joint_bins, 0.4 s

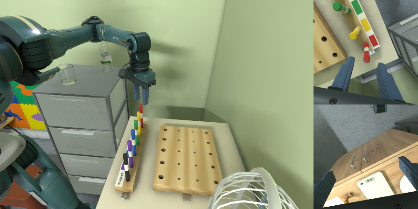R joints -7 119 35 123 128 -94 45, 306 -295 312, 0 0 -100, 0 100 0, 110. L joints 89 99 -88 127 -89 91 -85, 298 414 129, 0 0 -100, -92 40 0, 39. Torso joints 390. Base. Camera 568 -106 483, -31 78 -54, 93 38 2

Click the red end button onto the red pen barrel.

128 128 128 128 128 128 128 255 144 121 161 121 154 168 131 116 128 128 128 128
